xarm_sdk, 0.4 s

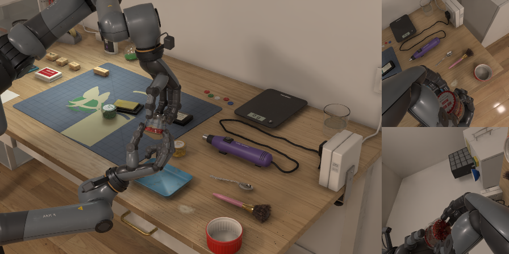R 496 304 1023, -7 53 85, 87 44 -20, 42, tips 15 16 124, 26 75 125, 6 73 125, -14 43 56. L 494 326 1061, 17 -57 -80, -4 -82 57, 47, tips 18 -15 124, 26 -78 125, 6 -79 124, -15 -72 121. Camera 1287 -421 1710, -58 62 -53, 75 66 -3
right.set_servo_cartesian([496.2, 303.8, 1023.1, -13.3, -29.6, -56.5])
right.set_gripper_position(369)
right.move_thumb(14.5, 15.7, 123.9)
right.move_index(26.1, 74.8, 125.1)
right.move_middle(5.6, 72.9, 125.1)
right.move_ring(-13.6, 42.9, 56.1)
left.set_servo_cartesian([493.8, 326.2, 1060.8, 144.6, -9.4, 3.9])
left.set_gripper_position(416)
left.move_thumb(18.4, -14.8, 123.6)
left.move_index(26.4, -78.0, 125.0)
left.move_middle(5.6, -78.5, 124.4)
left.move_ring(-14.8, -71.5, 121.0)

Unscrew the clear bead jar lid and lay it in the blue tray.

right.set_servo_cartesian([496.8, 301.0, 1019.8, -13.3, -29.6, -56.5])
right.set_gripper_position(236)
right.move_thumb(21.7, 64.2, 106.0)
right.move_index(24.2, 49.2, 117.9)
right.move_middle(5.6, 48.2, 115.4)
right.move_ring(-13.5, 43.0, 56.0)
left.set_servo_cartesian([493.1, 329.8, 1064.6, 144.6, -9.4, 3.8])
left.set_gripper_position(284)
left.move_thumb(20.5, -48.3, 114.7)
left.move_index(25.4, -59.0, 121.1)
left.move_middle(4.6, -65.6, 120.5)
left.move_ring(-15.0, -71.5, 121.0)
